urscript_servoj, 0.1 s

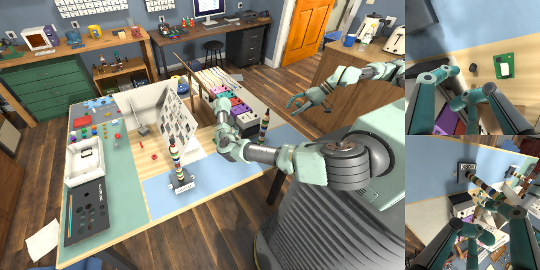R joints 82 50 -84 133 90 -64 38, 433 -67 258, 27 60 -75, 31 68 66, 50, tips 0 28 103, 31 17 147, -31 17 147. L joints 58 24 -52 62 97 -102 -17, 620 185 65, 7 -25 -97, -25 93 -26, 50, tips 0 -28 102, 31 -18 147, -31 -18 146. Torso joints 414. Base. Camera -76 629 857, 67 -26 -70, -42 -91 -5
servoj([1.4227, 0.8765, -1.4597, 2.3132, 1.5639, -1.1089, 0.6560]) # right
rq_move(165) # right
set_thumb([0.000, 0.028, 0.103]) # right
set_index([0.031, 0.017, 0.147]) # right
set_middle([-0.031, 0.017, 0.147]) # right
servoj([1.0098, 0.4271, -0.9101, 1.0866, 1.6846, -1.7798, -0.2932]) # left
rq_move(164) # left
set_thumb([0.000, -0.028, 0.102]) # left
set_index([0.031, -0.018, 0.147]) # left
set_middle([-0.031, -0.018, 0.146]) # left
set_torso([0.414])
set_base([0.000, 0.000, 0.0000])

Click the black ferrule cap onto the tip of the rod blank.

servoj([1.4224, 0.8766, -1.4597, 2.3127, 1.5642, -1.1084, 0.6550]) # right
rq_move(166) # right
servoj([1.0087, 0.4202, -0.9079, 1.0692, 1.6737, -1.7671, -0.3009]) # left
set_index([0.030, -0.018, 0.146]) # left
set_base([0.000, 0.000, 0.0002])
